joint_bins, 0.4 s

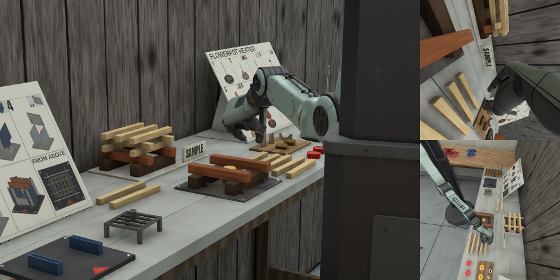R joints -35 34 67 -1 -45 -58, 740 434 74, 68 -15 -71, 22 98 0, 13, tips 19 33 149, 20 79 150, 8 52 90, -13 48 80. Torso joints 670. Base. Camera -994 29 488, 93 28 -23, 29 -96 0

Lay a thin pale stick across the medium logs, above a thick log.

127 129 122 122 133 135 29 128 128 128 128 128 128 128 128 128 128 128 128 128 128 128 128
